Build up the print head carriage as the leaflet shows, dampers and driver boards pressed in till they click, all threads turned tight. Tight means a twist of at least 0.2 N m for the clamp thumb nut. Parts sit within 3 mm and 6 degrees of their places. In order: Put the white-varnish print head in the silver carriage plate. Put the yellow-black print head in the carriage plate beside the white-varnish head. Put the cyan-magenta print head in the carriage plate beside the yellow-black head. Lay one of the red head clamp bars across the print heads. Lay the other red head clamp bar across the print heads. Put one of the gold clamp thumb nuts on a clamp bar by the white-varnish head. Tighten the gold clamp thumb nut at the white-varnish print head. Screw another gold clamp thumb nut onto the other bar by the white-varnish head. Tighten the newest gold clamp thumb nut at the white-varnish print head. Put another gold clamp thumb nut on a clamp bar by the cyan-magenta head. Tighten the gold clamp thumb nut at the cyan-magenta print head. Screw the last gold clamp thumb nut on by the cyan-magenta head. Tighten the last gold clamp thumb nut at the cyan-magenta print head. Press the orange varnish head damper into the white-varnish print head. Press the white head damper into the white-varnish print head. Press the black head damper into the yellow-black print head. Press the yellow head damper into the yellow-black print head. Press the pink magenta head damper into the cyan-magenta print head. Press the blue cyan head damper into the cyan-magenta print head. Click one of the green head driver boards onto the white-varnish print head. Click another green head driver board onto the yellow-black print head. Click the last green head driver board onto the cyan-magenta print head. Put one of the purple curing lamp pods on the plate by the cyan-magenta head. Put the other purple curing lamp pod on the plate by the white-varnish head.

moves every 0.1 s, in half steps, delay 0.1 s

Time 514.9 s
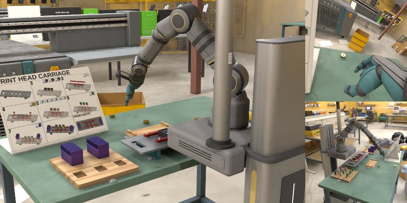C515 R465613670470595496501505600027t513512605i513566605m505537563e524518598

R429550627504468515500
R430550625502470517500
R434552621502474517500
R442554614504478515500
R456554592503484512500
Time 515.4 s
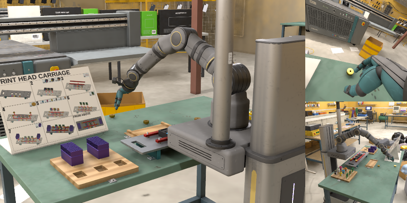C515 R450623693463592490480502598027t513512605i513566605m505537563e525539624

R474552568503490510500
R489542542
R499530522
R500518510500500503500
hold
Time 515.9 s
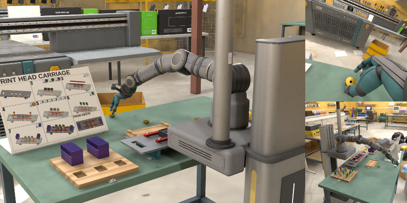C515 R446632704460591489474500596027t513512605i513566605m505537563e526562633

hold
hold
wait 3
R501498498
hold
hold
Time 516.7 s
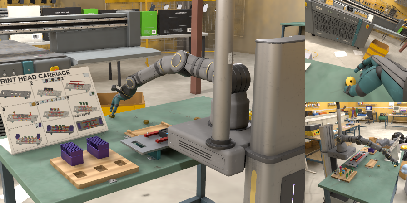C515 R445633704459591489474500597027t513512605i513566605m505537563e526564633

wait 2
R502508497t500505500i500495500
R502516494
R502524494t500505500i500495500
R501524498t500504500i500496500
Rt500504500i500496500
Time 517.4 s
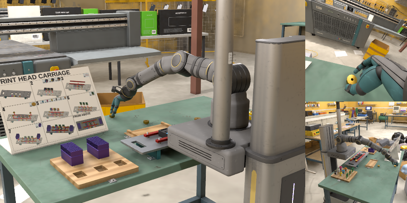C515 R446635703459591489474500596020t513516605i513562605m505537563e526564633

R500510500t500504500i500496500
Rt500505500i500496500
Rt500505500i500496500
Rt500505500
Rt500503499i500496499m500500499
